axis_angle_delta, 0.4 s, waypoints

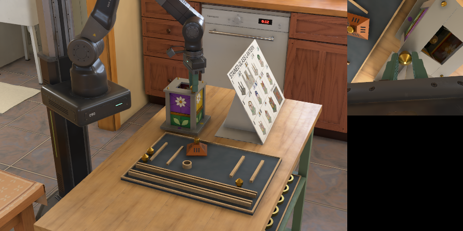R 439 216 195, 0 0 -100, -90 43 0, 24. Base. Camera 1669 -991 958, -66 59 -46, 67 74 -1

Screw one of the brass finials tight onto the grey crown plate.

position: 0.0 0.0 -0.1; rotation: -0.01 0.00 -1.00 11.8; gripper: 0.0
base: 0.0 0.0 0.0
